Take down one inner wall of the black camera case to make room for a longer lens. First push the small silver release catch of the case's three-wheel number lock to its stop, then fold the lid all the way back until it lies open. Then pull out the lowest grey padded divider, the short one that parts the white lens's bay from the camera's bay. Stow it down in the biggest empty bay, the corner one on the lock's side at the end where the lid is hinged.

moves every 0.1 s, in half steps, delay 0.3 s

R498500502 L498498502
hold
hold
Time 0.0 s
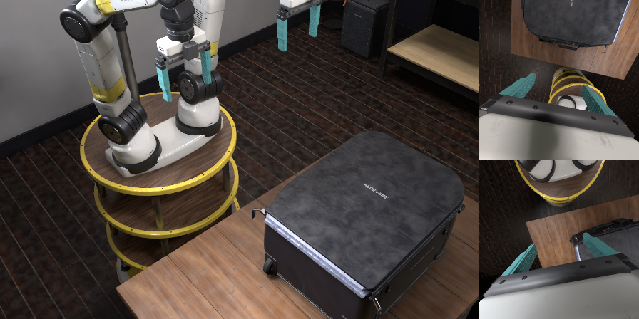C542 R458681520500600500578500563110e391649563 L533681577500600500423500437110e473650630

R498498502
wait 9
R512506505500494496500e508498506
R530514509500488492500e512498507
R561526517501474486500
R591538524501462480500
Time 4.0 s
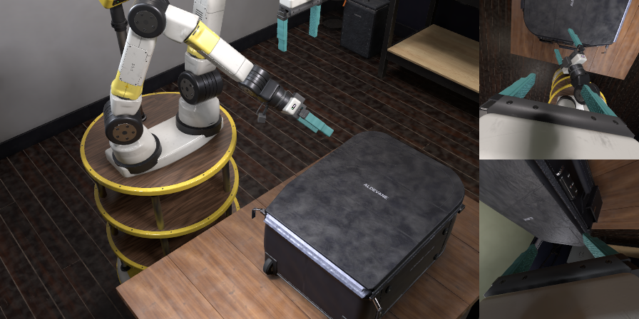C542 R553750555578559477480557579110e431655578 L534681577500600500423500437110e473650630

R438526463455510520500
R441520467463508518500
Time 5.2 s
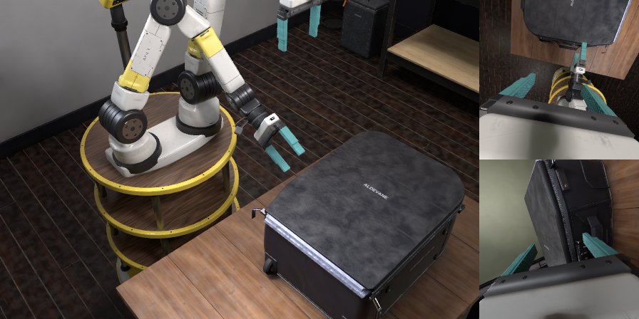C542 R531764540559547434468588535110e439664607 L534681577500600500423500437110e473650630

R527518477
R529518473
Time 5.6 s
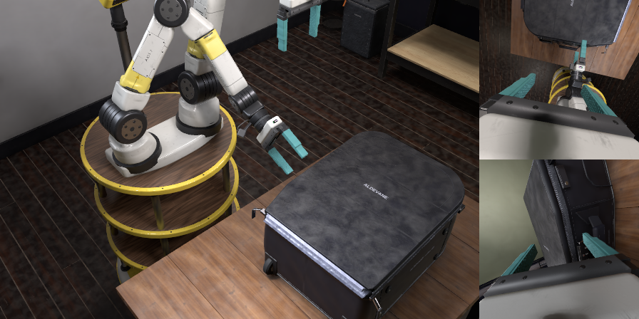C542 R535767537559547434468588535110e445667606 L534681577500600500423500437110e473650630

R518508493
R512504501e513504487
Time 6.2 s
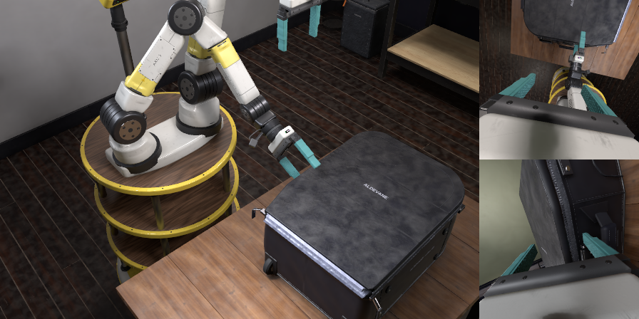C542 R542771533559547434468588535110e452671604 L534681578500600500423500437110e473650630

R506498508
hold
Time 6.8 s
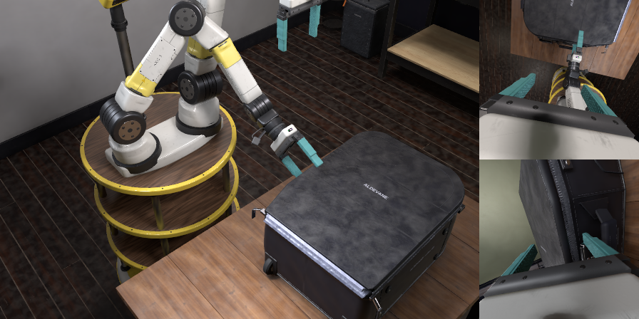C542 R544771534558547434467588534110e452672604 L533681577500600500423500437110e473650630

R477486489
R473480483
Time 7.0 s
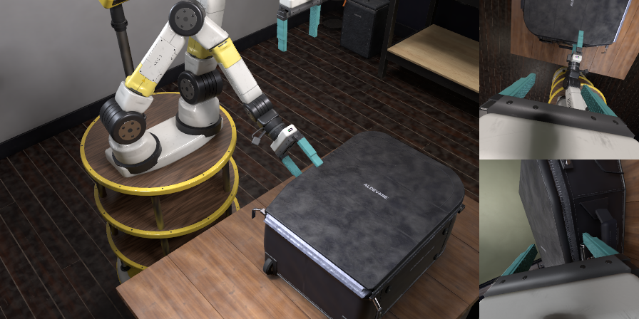C542 R544771534559547434467588534110e452672604 L534681577500600500423500437110e473650630

R475476481
R481478481
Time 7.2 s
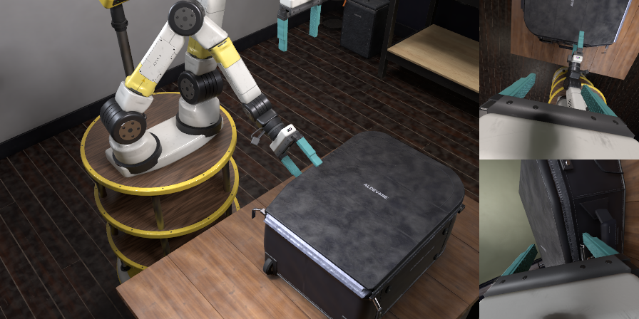C542 R542770533559547435468588535110e450670602 L534681578500600500423500437110e473650630

R489480483
R497488484
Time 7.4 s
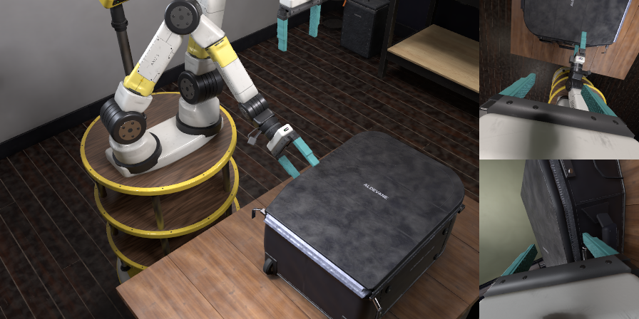C542 R540767532559547435468588535110e448667600 L534681577500600500423500437110e473650630

R503494484
R505496488
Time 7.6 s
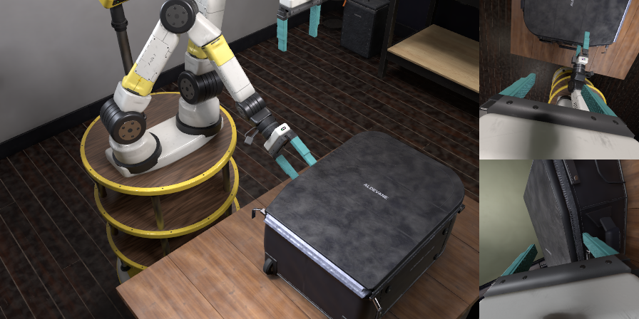C542 R538765529559547435468588535110e446666599 L534681577500600500423500437110e473650630

R502496492
R502492492498500496500
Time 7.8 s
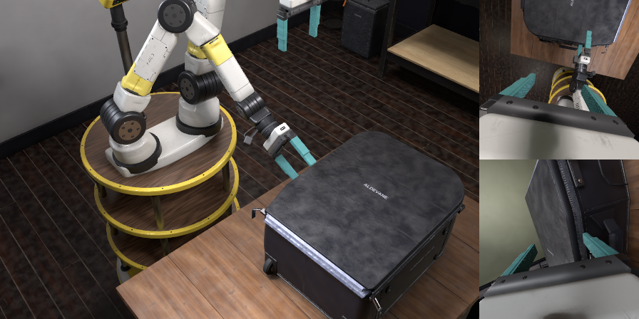C542 R538764528559547435468588535110e446665598 L534681577500600500423500437110e473650630

R500486492498500492500
R498480492499500488500
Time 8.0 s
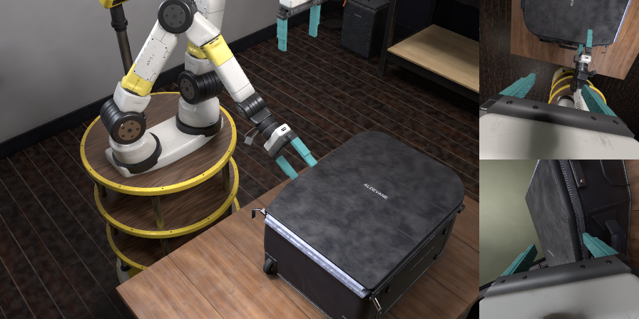C542 R538764527559548435468588535110e446665598 L534681578500600500423500437110e473650630

R494476494499502486500
R492472496499500484500
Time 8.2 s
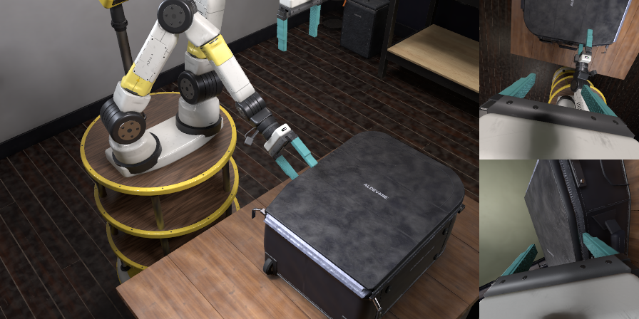C542 R539764527559548435468588536110e446665597 L534681578500600500423500437110e473650630

R492470496497498480500
R492474496495494476500
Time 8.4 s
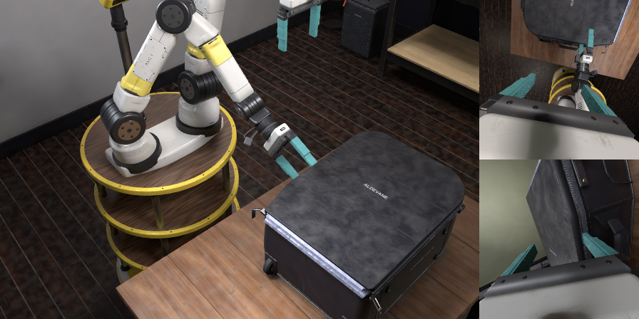C542 R538763526561546436471589536110e445664595 L534681577500600500423500437110e473650630

R492476494491490474500
R492478494487488471500
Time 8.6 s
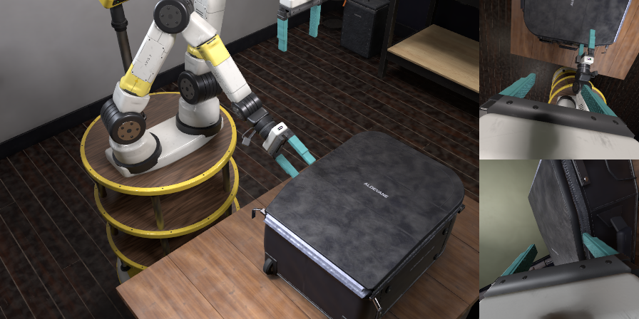C542 R538760526564542436477590536110e443662592 L534681577500600500423500437110e473650630

R492480494487486469500
R496482494490486467500
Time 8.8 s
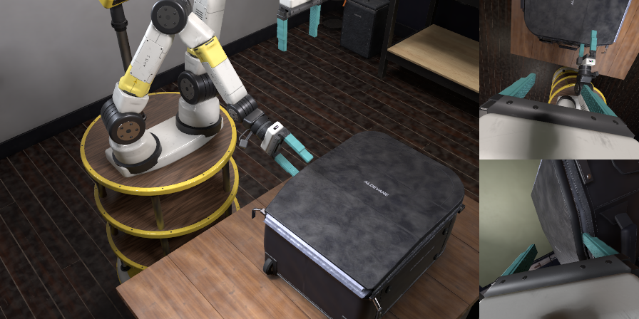C542 R537758526570535438484593534110e443662589 L534681577500600500423500437110e473650630

R498484492492484468500
R500486490494482468500
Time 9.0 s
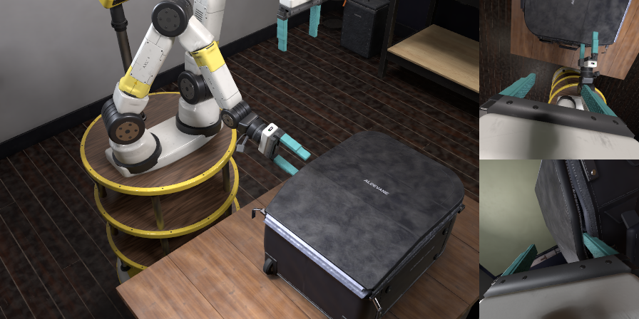C542 R536756526576525440492595529110e446663587 L534681577500600500423500437110e473650630

R501486488496482468500
R501486486498482468500
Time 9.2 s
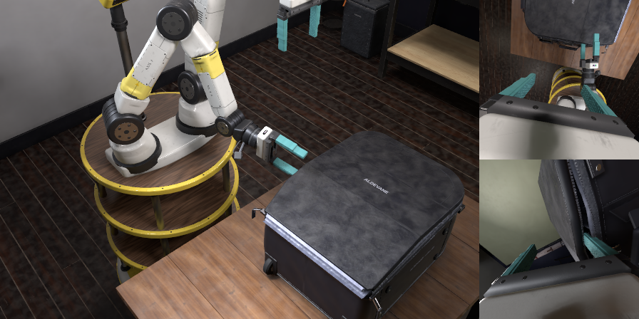C542 R536756526581517443499596527110e448665586 L534681577500600500423500437110e473650630

R499488488498482468460
R496486490498484468460
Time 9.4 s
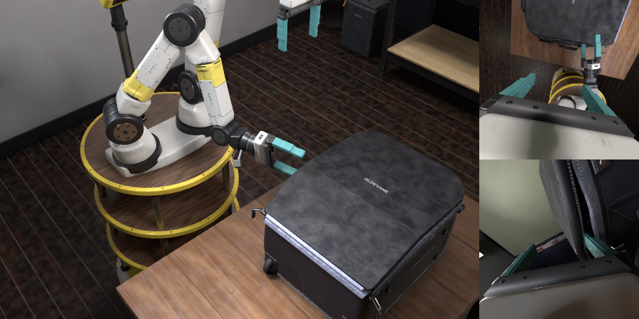C542 R536755526586507450507596526110e453668582 L534681577500600500423500437110e473650630

R494484490499486470460
R492478490503492474500
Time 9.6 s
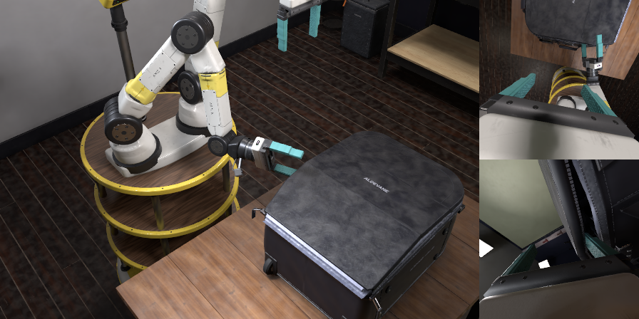C542 R536754524590498456516595527110e459673578 L534681577500600500423500437110e473650630

R491474488507496480460
R487470485509498484460
